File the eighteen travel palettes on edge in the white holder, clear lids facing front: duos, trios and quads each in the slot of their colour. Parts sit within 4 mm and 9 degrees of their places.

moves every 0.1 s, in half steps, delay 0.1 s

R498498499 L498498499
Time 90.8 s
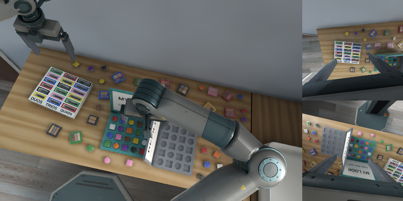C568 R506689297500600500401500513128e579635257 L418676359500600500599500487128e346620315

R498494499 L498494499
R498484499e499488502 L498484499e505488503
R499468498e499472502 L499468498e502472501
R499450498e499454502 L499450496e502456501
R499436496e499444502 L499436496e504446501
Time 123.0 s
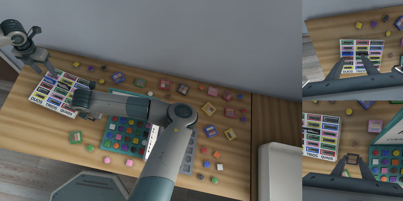C568 R445733318488598513592516465049e535662292 L393720362507600493598492483076e324634314

R517408533525524533500 L584408480474454488500
R518408537525524533500e574486458 L590410481475456490500
R518410539524522535500e571488455 L590414481473456491500
R519410541524522535500e568490453 L594414480471456493500
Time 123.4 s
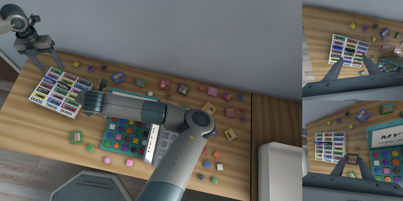C568 R448717324472591530581539457049e549659285 L408704360517597481598485512076e332627317

R519412541524520537500e565498448 L594416480471456493500
R517412543522520538500e561502447 L593416478469456493500
R517414543523520540500e552506447 L593418478470456495500
R512414546521518540500 L593420476468456496500
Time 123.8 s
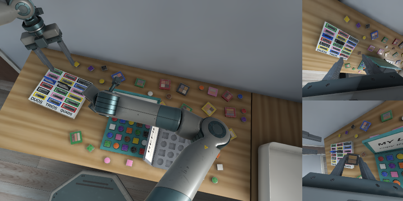C568 R451704331459580544567559454049e559659277 L422691357526592471592486537076e340624320

R508414547521518540500 L596424473467458498500
R500416549518516539500 L597436467467460498500
R490420550517514535500 L596452456468464498500e559494514
R481430548514512529500 L589470452473468499500
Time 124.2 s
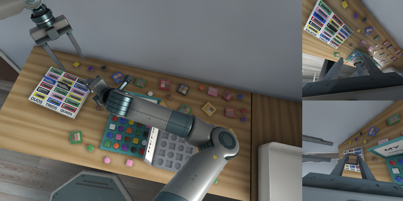C568 R452691339448566555548575456049e564661271 L437681353534586462581494558076e349622322

R478444543512508522500 L574488452479476499500
R479458530e487502514 L553498459485484500500
R484474519e491498513 L532502471
R490486509e492494510 L516502483496496499465
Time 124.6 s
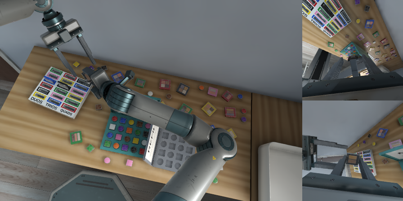C568 R449684345445558560540582458049e562662272 L447680346538582458574500567076e353622323

R495492503
R496494501 L499498496
L499498498
hold
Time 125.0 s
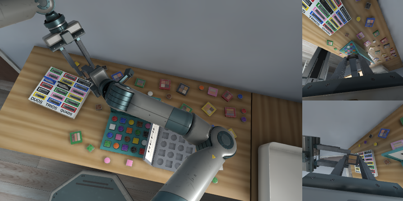C568 R448683346445558560539582458049e562662273 L448680346538582458574500567045e353622323

L499500498500500500494
hold
hold
L499500496
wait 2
R498498499501500502511
hold
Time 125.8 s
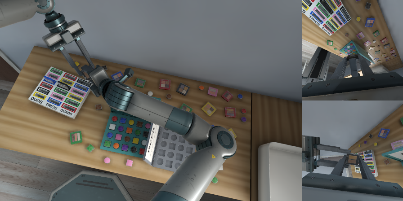C568 R448683346445558560539582458051e562662273 L448680346538582458574500567045e353622323

hold
hold
R502498493499500498518 L494496502502502499500
R508496483501500496500 L487492507
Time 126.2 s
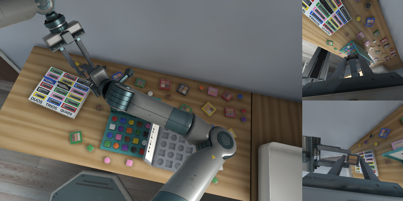C568 R448683346444557560539582458078e562662273 L448680346538582458574500567045e353622323

R516500467500496492500 L473490517506506498500
R521508447500492484500 L455490526510510499500
R519520431498488476500e519474493 L435496529516518500500
R506534420495482466500e505468511 L418506527523524500500
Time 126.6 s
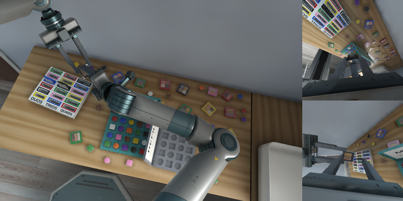C568 R451684339446561558546579459078e565660271 L443679349537584459577497564045e351622323

R492550415494476460500 L409520522527530499500
R481560418493472456500 L403532515529534501500
R469568421490470455486 L401542507531538500500e436502484
R464570425490470455500 L403548500532540502500
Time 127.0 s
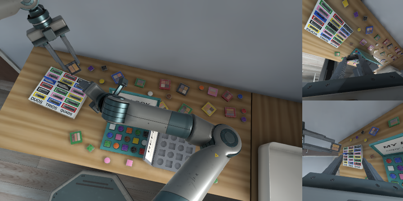C568 R449693327454573550566566465064e562656275 L428683352531589467587489549045e341622320

R460572426488468455500 L404552496530540503500
R461572428489468457500e426490565 L405554494528540505500
R461572428488466460500 L407554491528540505500
R459572428486466460500 L407554491527542508500
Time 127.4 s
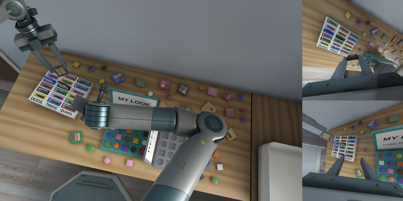C568 R443704316465585538585546475064e551655285 L414692352523594476595484527045e330623317

R459572428486464462500 L409554491527542508500
R459574428484462463500 L409556491525542508500
R461574430483462465500 L409558491525542508500
R462576431481462466500e404510544 L411560492523542510500e447514470
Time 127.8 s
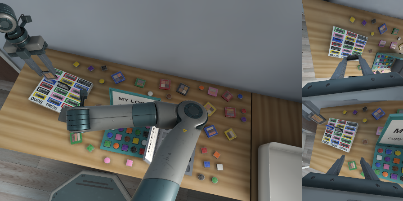C568 R438714306475593527595529487064e540656292 L401700351515597484599485505045e323625313

R462578433479462468500e405510539 L416562493523542510500
R465580437480460470500 L419568492522544513500
R468582442478462473500 L432572493520542513500
R472582449479462474500 L444574492516538512500
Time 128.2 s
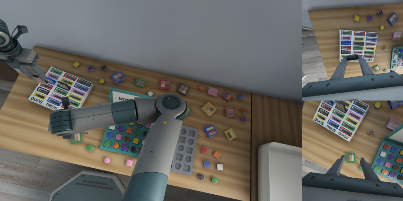C568 R431728296489599511599510508064e522659299 L386712350506600494597493478045e313628307

R479574460480468478500 L460564496513530511500
R487562472485474483500 L474552496510520508500
R494542483489482490500 L487534497507512504500
R497522490495490495500 L495518497
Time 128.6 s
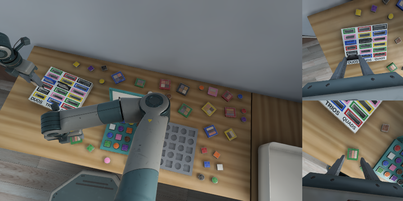C568 R428738291498600502598501522064e514662300 L381720350501600499594499466045e311631306

hold
R501502496
hold
hold
R501504498 L501506498
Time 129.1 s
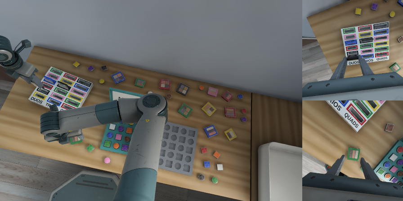C568 R428740290500600500597500525064e512664300 L381722350501600501593499464045e310632305

R503510497 L501518498502500499500
R505520497 L501536498504500501500e507512504
R505526497 L502548499e507522502
R505528497 L504554499504500499500e509524504
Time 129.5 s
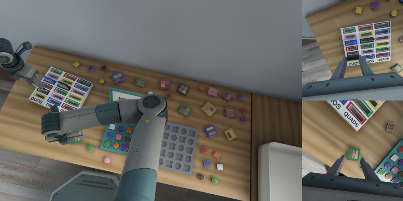C568 R428743290500600500597500525064e512665300 L381727350501600502593500464045e311634306

R503528497 L502554499e509532502
R503524497 L501550498502500499500e509530502
R501516498 L501542498e509528502
L501528498e509518504
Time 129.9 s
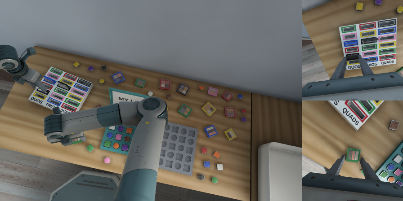C568 R429747290500600500597500525064e512667299 L381735350501600503593500464045e312638306

R501504498 L503516497
hold
hold
hold
R501500498500500500476 L501498498500500500510
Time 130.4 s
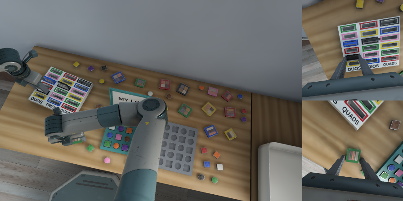C568 R429748290500600500597500525064e512668298 L381737350501600503593500464045e312640306

L501498498500500500508
hold
hold
R501498498
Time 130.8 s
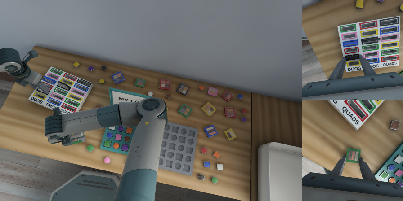C568 R429748290500600500597500525051e512668299 L381737350501600503593500464053e312640306

R501492498 L502486499
R500484500502498501500 L501474498498498499500
R501468502507498502500 L505454497493494496500
R499454502514496505500 L509440494484488494500
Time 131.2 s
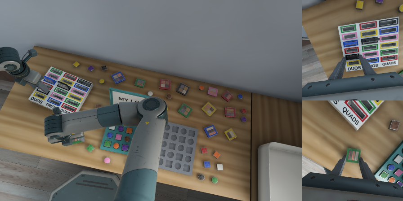C568 R429746290499600501597500525051e512667299 L381734349502600502594499465053e311638306

R496438507518496508500 L516434490475482492500
R491428515525494508500e506458515 L523434484469476492529
R486424524530492511500e502454516 L533438477463472491500
R481426532534492512500e498456515 L539444473460470490500
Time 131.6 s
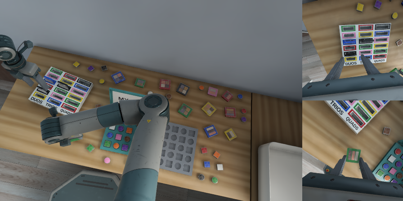C568 R428737291496599511596501528051e513663300 L383726348506599490596492475081e312636306

R475430540536492513500 L544452470457470493500
R471436547536492513500 L547458467457470493500
R467440554536492513500 L553464464455470495500
R466446560536492511500 L553468464456470497500
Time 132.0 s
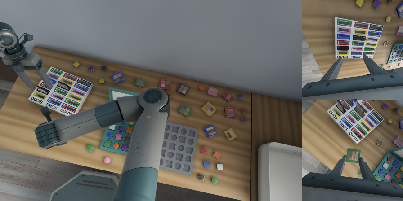C568 R423726299487594531594502533051e512656303 L390718343515593467598483496082e318636310

R465452565536492511500 L554470463454472497500e552516524
R466458567535492509500 L554470461454472499500e552514524
R467464564531494508500 L553474459453474502500
R472470559524494506500 L555476457453474504500
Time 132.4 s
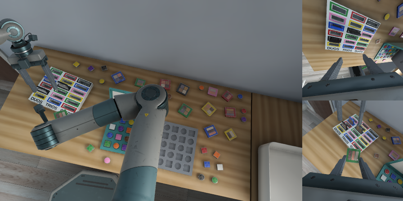C568 R417719309481586547593501537051e510653304 L399714338522583448597484515082e325638314

R478476549517496504500e498482507 L552478453453476504500
R485482539511498503500 L551480452453476504500
R491488523 L546486447456480505500
L545492441458482507500
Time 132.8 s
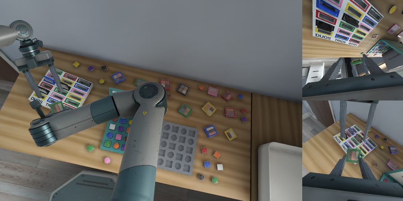C568 R414717316479582552592500538051e509651305 L405711332527570434595490529082e330641315

L538496440466486505500
L532498446476490504500
L521500460486494502500
L512500474494498502465
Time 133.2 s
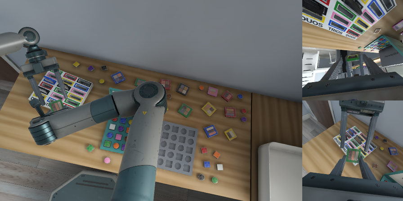C568 R414716317478582553592500538051e509651305 L411711323531558425593499537082e333647315

R500498500
L503498495
hold
hold
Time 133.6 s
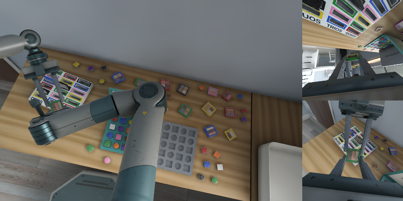C568 R414716317478582553592500538051e509651305 L412711322531557424593500538051e333647315

L503496497500500500494
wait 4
R500498500500500500511
hold
hold
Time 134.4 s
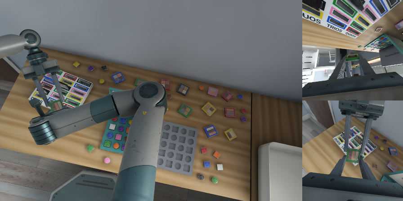C568 R414716317478582553592500538062e509651305 L412711322531557424593500538051e333647315

hold
R504494493500500500518 L501498502
R511488485 L496498507
R526476481496502501500 L492498518504502499500
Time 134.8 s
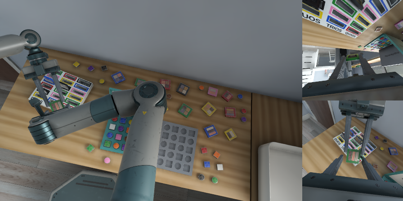C568 R414716317478582553592500538080e509651305 L412711322531557424593500538051e333647315

R544462480490506503500 L489496528510504497500
R566450493485510504500e576458491 L488496534518506497500
R586442513478514504500e597444483 L485494539526510495500e502472506
R598440536474516505500e613436475 L485496539534514495500
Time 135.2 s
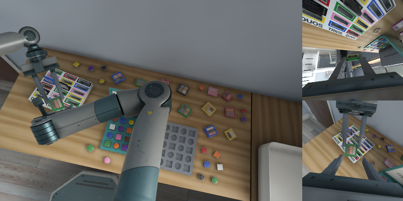C568 R419711315479584550593502536080e514648304 L410711326530560426593498536051e334647316

R604440558470518504500 L487494536538516494500
R605442572468518504488 L488496534538518496500
R604444581468520504500 L488496534538520496500
R604448583470520504500 L488496534539522498500
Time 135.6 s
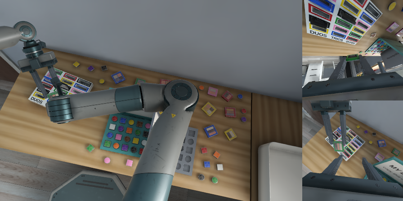C568 R436702324482591537596509525068e535636299 L408710332526573437596488526051e331640316

R605450584470520504500 L488496534539522498500
R605456586471520501500 L490498534539522498500
R607466588471522499500 L490498532539522500500
R606484584471522499500e520482489 L490500534539524500500
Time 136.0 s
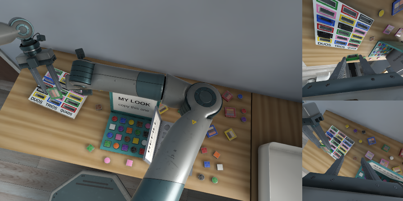C568 R453695338484596523598514513068e544630294 L406710338520585451598483512051e329636316

R605506580470522497500e511496493 L490500534537524501500
R598536568470522497500e498512501 L490504532538526503500
R586570552470522497500e489532505 L490506532536526503500
R569598534472522495500 L491510529536526505500
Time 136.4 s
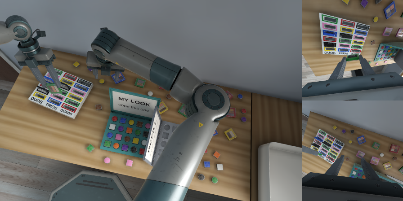C568 R468696351487599509599514499068e545631294 L404711343514593467599484495051e327632315

R547620515472524495500 L492514527534526506500e502486501
R530634496471524493500 L493520522535526507500e505486503
R514640484471524491500 L494526518535526507500
R504640474473522491500 L497530511533524508500
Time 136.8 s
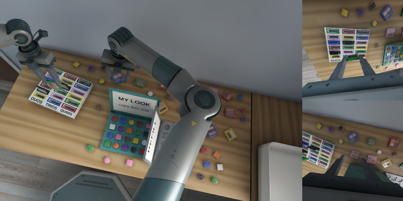C568 R476715353489599494598510484068e540640296 L403714348507598483597489479051e327630315

R497628474475520492500 L498530509527522508500
R495608474480516493500 L499528504520518507500
R495582481486512493500 L501524502514512507500
R496552486 L499518498509508504500
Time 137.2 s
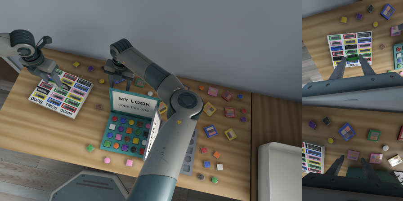C568 R476734350492598481596503473068e532650297 L403719349502600497594497467051e327630315

R498526492497504497500
hold
hold
hold
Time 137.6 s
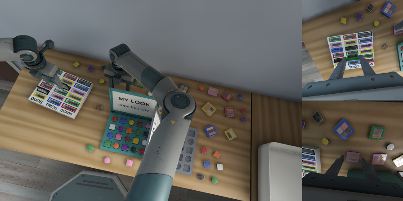C568 R475739349494598479596500471068e531652298 L403721349501600500593499464051e327631315

hold
R501504496 L500506500
R500510494 L500518500
R499520490498500501500 L498536501499500502500
R499526490 L498550501
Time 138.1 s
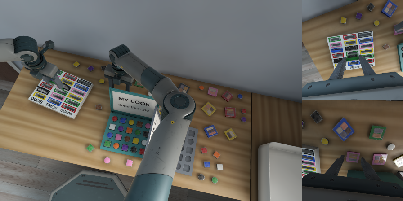C568 R475741348494598479596500471068e531653297 L402723350500600500593499464051e328632315

R499530490 L498556501
R499528490500498500500 L499558498
R499524490 L499550498e513528503
R500516492 L501544498e516522504
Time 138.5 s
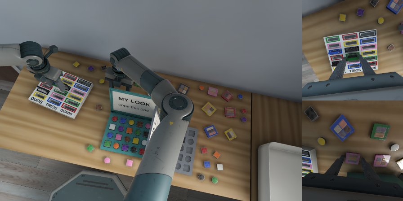C568 R475746347494597478596500472068e530656297 L402732350499600499593500464051e329637316

L501530498
L501516498
R499500498
L499502498
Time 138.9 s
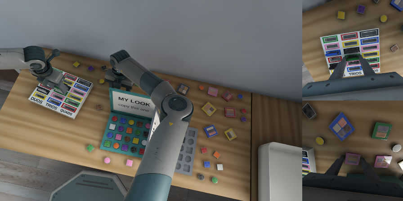C568 R475747347494597478596500472068e530657297 L402736350500600499593500464051e330639316

R499500498500500500476 L499502498500500500510
L499502498500500500508
hold
hold
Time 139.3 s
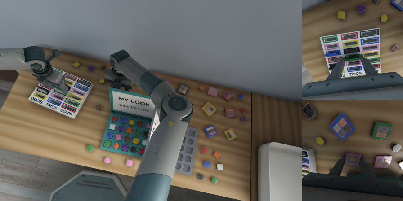C568 R475747347494597478596500472055e530657297 L402736350500600499593500464059e330639316

R501498498 L499496498
R502490499501498502500 L499490498
R502480501502494501500 L501480498500498500500
R502462506507486504500 L503468497498496499500
R502448508512478507500 L506454498495492497500
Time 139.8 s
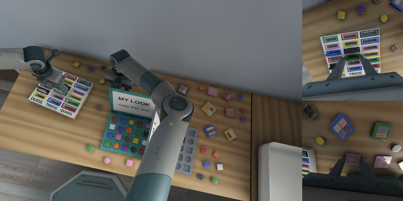C568 R475746347493597479596501474055e531655297 L402735350500600499594500465059e330638316

R503442510515468511500 L508442500492486494500
R504440509518460512500 L513432501490482492500
R505440511520456511500 L518430499487476489500
R505442511521454511500 L525430500484472488523
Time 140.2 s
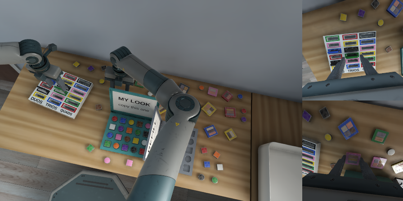C568 R475738349492598484599506487055e535652296 L403728350502600496595497470059e329636316

R505442511523454509500 L529432501482468488500
R503440510525454508500 L533434502480468489500e517484508
R504442509525452508500 L536438503479468489500e521486509
R504442509524452506500 L540438502479468489500e523484510
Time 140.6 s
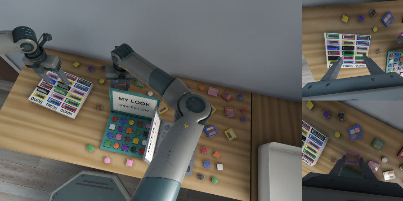C568 R476728351489599495598512517055e543646293 L408716351511599487599488489082e329632316

R504442509524452506500 L540440502479468489500
R503442510524454504500 L542440504479470491500
R503440510525454502500 L542440504477470491500
R500440508525454502500 L544442503475470492500
